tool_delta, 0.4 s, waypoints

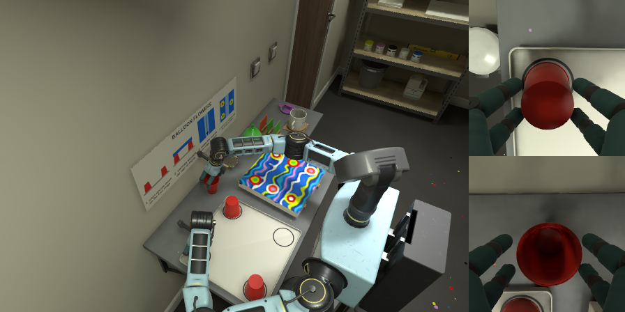R -110 1005 848, -22 97 13, 52 0 85, 70, tips 19 -43 131, 19 44 131, -19 44 131, -19 -44 131. L -140 1020 521, -15 98 9, 52 -1 86, 50, tips 19 34 131, 19 -33 131, -19 -32 131, -19 33 131. Base. Camera 1095, 0 71 70, 100 1 0

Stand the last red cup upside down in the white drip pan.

R496500520500500500471t500515500i500485500m500485500r500515500 L500500499500500500511t500505500i500494500m500493500r500506500 B500500500
